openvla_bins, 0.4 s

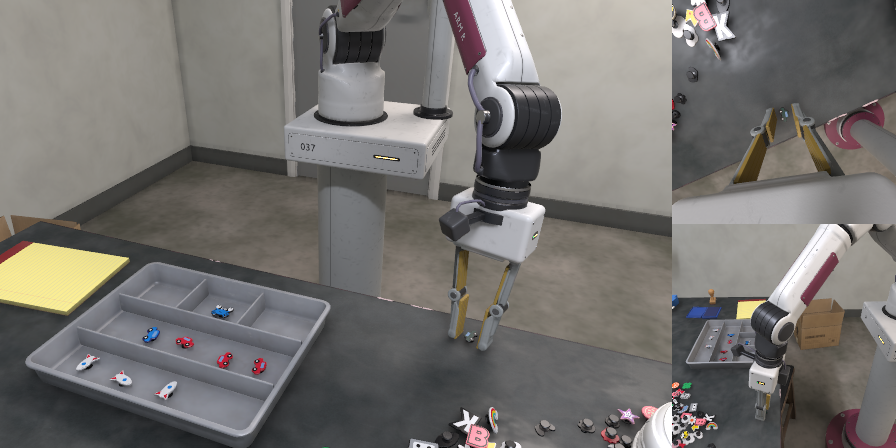R 178 137 691, -9 92 37, -80 -28 52, 28. Camera 466, 1 -88 -47

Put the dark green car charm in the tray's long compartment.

127 128 128 128 128 128 17
